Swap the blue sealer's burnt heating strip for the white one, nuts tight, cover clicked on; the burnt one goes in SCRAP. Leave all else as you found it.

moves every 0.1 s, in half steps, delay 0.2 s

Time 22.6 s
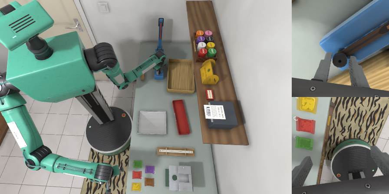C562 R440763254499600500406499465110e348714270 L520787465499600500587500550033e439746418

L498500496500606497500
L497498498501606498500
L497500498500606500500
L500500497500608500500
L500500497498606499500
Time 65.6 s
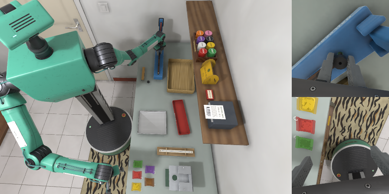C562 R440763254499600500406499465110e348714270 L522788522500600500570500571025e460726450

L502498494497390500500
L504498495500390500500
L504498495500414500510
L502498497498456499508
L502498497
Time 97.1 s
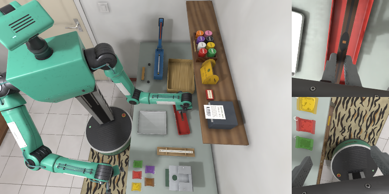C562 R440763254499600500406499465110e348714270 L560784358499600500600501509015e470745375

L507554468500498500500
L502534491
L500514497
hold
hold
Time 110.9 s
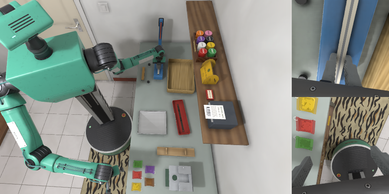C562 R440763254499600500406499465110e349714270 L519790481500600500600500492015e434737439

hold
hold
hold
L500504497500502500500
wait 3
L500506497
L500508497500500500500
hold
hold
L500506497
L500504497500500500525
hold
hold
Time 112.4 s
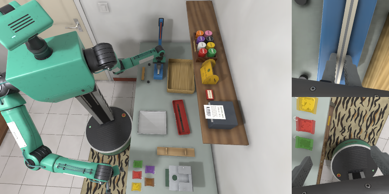C562 R440763254499600500406499465110e349714270 L519790481500600500600500492015e434736439

L497498498
L497494498
L496474499
L491456506501498498500
L466458535500482500500
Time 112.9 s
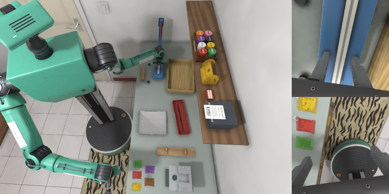C562 R440763254499600500406499465110e348714270 L519789481499600500600500492040e434736439

L437474565500464500500
L418488588500452500500
L415506588500450500500
L430544572500446500500
L451580548500446500500
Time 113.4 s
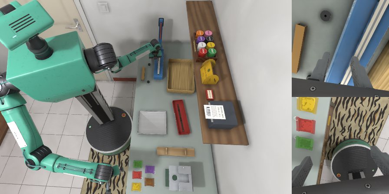C562 R440763254499600500406499465110e348714270 L506782496500600500598500518040e427734442

L475586523502454501500
L491568506502468501500
L500536497502484501500
hold
L500500497
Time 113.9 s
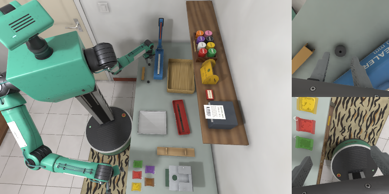C562 R440763254499600500406499465110e349714270 L497799505500600499584501554040e430737438

hold
L500504497
L498512499
L497522500
L497526500
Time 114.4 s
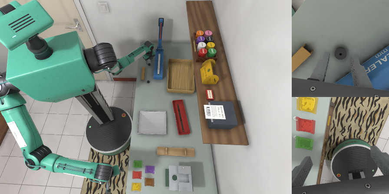C562 R440763254499600500406499465110e348714270 L497800505500600500584500555040e430737438

L498526499
L498524496
L498522496
L500514497
hold
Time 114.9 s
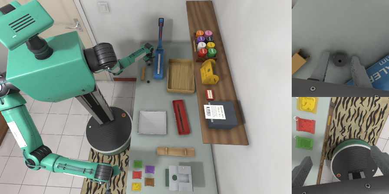C562 R440763254499600500406499465110e348714270 L497806506499600500584501555040e432737438

hold
L497500498501500498460
hold
hold
hold
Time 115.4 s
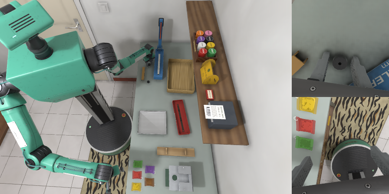C562 R440763254499600500406499465110e348714270 L497807506500600500584500555026e431737437

L500498497
L500490497
L498480496
L497474498
L498474499
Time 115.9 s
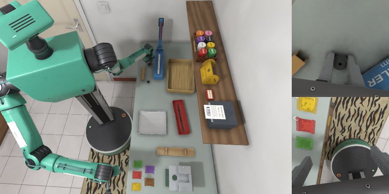C562 R440763254499600500406499465110e348714270 L497805506500600500584500555023e431737437

L500484497
hold
L500500497
hold
hold
hold
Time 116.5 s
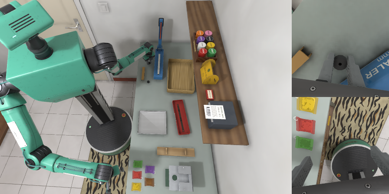C562 R440763254499600500406499465110e348714270 L497802506500600500584500555023e430737438

L498476499
L500452500
L508426503500496500500
L514418508499486502500
L527430518499452502500
L537452524500416500500
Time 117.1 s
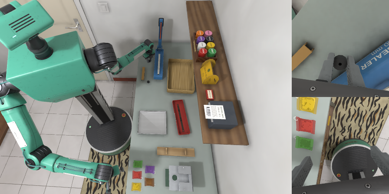C562 R440763254499600500406499465110e348714270 L498790507500600500582500557023e430735440

L548476529500396500500
L553492533500394500500
L555498537500394500500
L552500534502398501500
L544502528502412501500
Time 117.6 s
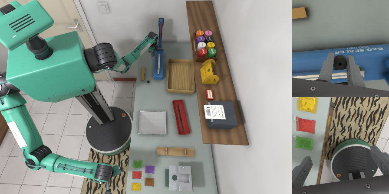C562 R440763254499600500406499465110e348714270 L510782515500600499516501599023e452734441

L533506520502430501500
L517504508502460501500
L504500501
L498498499501498498500
hold
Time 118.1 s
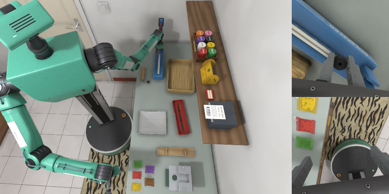C562 R440763254499600500406499465110e348714270 L519783520500600500457500590023e464731442

L500500497
L507504500
L515506504
L515508504
L512506501
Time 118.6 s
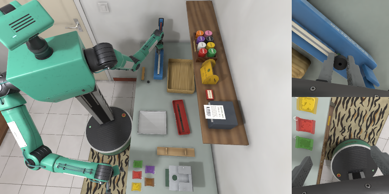C562 R440763254499600500406499465110e348714270 L520783521500600500457500590023e465729443

L507506498
L502506497
L498508496
L497508498
L498512496
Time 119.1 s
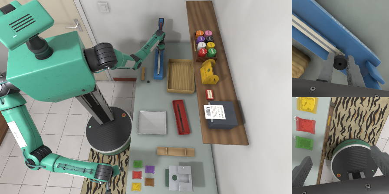C562 R440763254499600500406499465110e348714270 L522785522500600500457500590023e467728444

L498514496
hold
hold
hold
L498510496
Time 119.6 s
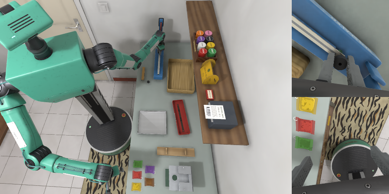C562 R440763254500600500406500465110e348714270 L522786522501600500457500590023e467728444

L498506496
L500504497
hold
L497504498
hold
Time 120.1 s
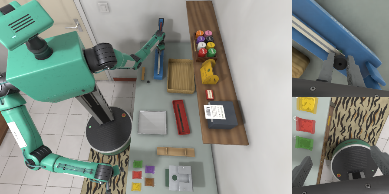C562 R440763254499600500406499465110e348714270 L522786522500600500457500590023e467728444

L495504496
L494504495
L495504494
L496504492
L498504493
L499504494
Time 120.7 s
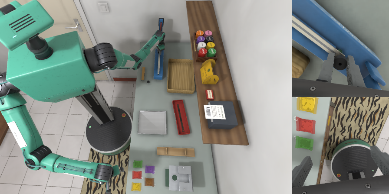C562 R440763254499600500406499465110e348714270 L522786522501600500457500590023e467728444

L500504497
hold
L498510499
L498514496
L496514495
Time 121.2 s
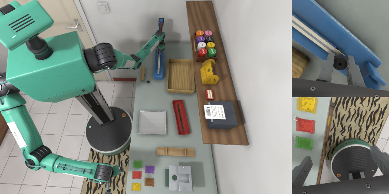C562 R440763254499600500406499465110e348714270 L522786522500600500457500590023e467728444

hold
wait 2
L496510495
L498506496
L499504494
L501504496
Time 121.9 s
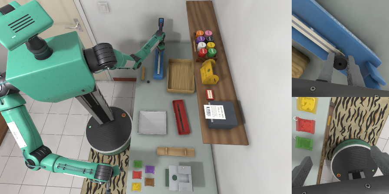C562 R440763254499600500406499465110e349714270 L522786522500600500457500590023e467728444

hold
L500504497
L497504498
L496504499
L494504498
L492504497
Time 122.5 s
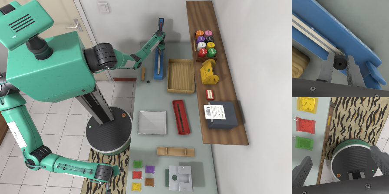C562 R440763254499600500406499465110e348714270 L523786522500600500457500590023e468728444

hold
L492504494
L493504492
hold
L498504493
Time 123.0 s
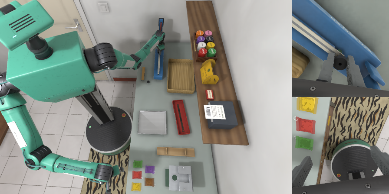C562 R440763254499600500406499465110e348714270 L522786522501600500457500590023e467728444

L499504492
hold
L500504493
L502500497
hold
